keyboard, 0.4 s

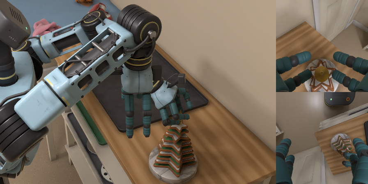R 14 542 629, 0 100 0, -12 0 99, 112, tips 19 -66 131, 19 66 131, -19 66 131, -19 -66 131. L 172 697 789, 71 67 -22, -29 0 -96, 33, tips 19 25 109, 19 -25 110, -19 -25 110, -19 25 109. Base. Camera 912, 2 61 79, 100 -4 0

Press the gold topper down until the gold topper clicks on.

L> f7 middle 0 1 0
